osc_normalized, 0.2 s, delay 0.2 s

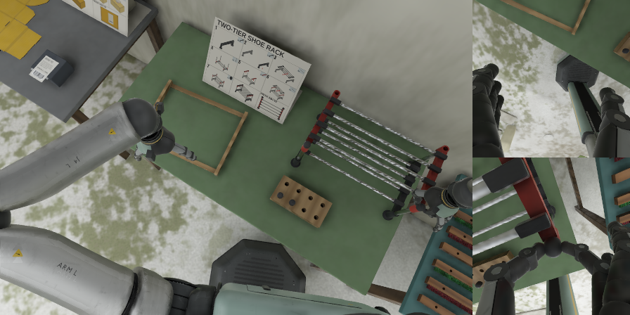R 421 -447 247, -1 -3 -100, -66 -75 3, 17, tips 0 -16 143, 23 78 145, 0 19 145, -23 77 145. L 429 362 444, -1 0 -100, 0 -100 0, 126, tips 0 76 145, 23 -74 147, 0 -74 147, -23 -74 147. Base. Camera 203 122 1260, 28 5 -96, 14 -99 -1

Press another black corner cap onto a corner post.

[0.003, -0.001, 0.080, 0.000, 0.000, 0.000, 0.61, 0.000, -0.026, 0.002, 0.000, 0.000, 0.000, 0.000, 0.019, 0.002, 0.000, 0.000, 0.000, 0.000, 0.000, 0.000, 0.000, 0.000, 0.000, -1.00, 0.000, 0.000, 0.000, 0.000, 0.000, 0.000, 0.000, 0.000, 0.000, 0.000, 0.000, 0.000, 0.000, 0.000, 0.000]
